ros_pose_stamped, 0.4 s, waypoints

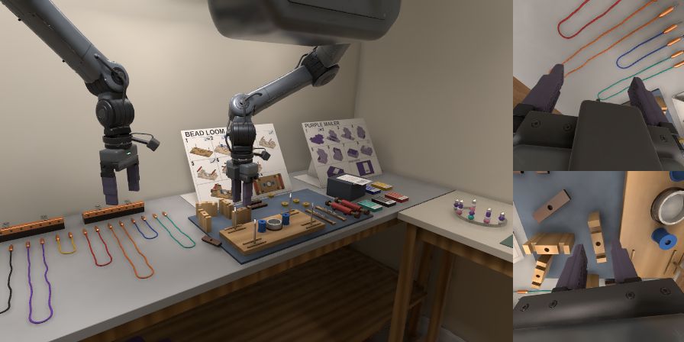R 337 -94 88, 0 0 -100, -98 -19 0, 35. L 390 239 160, 0 0 -100, 72 -70 0, 94. Base. Camera -459 417 457, 78 -56 -28, -57 -82 2
right_pose: {position: {x: 0.3368, y: -0.0936, z: 0.0885}, orientation: {x: 0.772, y: -0.635, z: -0.001, w: 0.000}}
right_gripper: {position: 0.0353}
left_pose: {position: {x: 0.3897, y: 0.2395, z: 0.1597}, orientation: {x: 0.921, y: 0.390, z: 0.001, w: 0.001}}
left_gripper: {position: 0.0940}
base: {forward: 0.0000, left: 0.0000, turn_left: 0.000}

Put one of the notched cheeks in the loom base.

right_pose: {position: {x: 0.3365, y: -0.0935, z: 0.0694}, orientation: {x: 0.772, y: -0.635, z: -0.001, w: 0.000}}
left_pose: {position: {x: 0.3897, y: 0.2394, z: 0.1597}, orientation: {x: 0.921, y: 0.390, z: 0.001, w: 0.001}}
base: {forward: -0.0001, left: 0.0000, turn_left: 0.000}
